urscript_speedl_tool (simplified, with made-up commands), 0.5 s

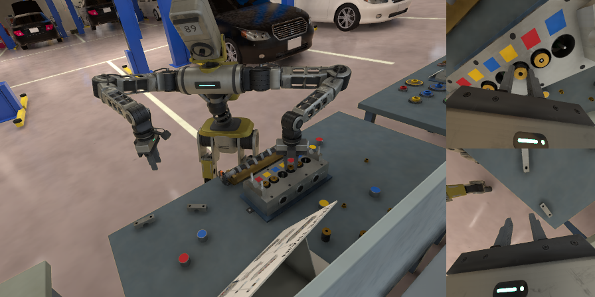R -330 537 715, 0 100 0, -5 0 -100, 35. L 185 654 753, 0 100 0, 98 0 -20, 26. Base. Camera 758, -8 57 82, 99 14 0

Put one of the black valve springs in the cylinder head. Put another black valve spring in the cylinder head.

right: speedl(in_tool([0.000, 0.000, 0.000, 0.00, 0.00, 0.00]), a=5)
right: rq_move(174)
left: speedl(in_tool([0.000, 0.000, 0.006, -0.02, 0.00, 0.00]), a=5)
left: rq_move(160)
set_base([0.000, 0.000, 0.000])
